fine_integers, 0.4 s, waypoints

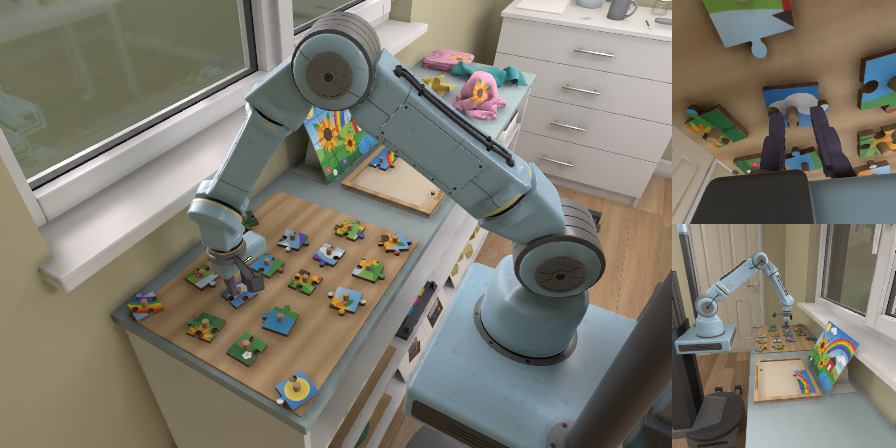R 557 169 837, 0 0 -100, -12 -99 0, 25. Base. Camera 72 604 1504, 40 -67 -63, -86 -51 0
55667,16903,83656,31339,-1822,36,2475,0,0,0

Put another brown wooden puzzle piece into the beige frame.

55598,16629,83056,31339,-1835,37,775,3,-50,0
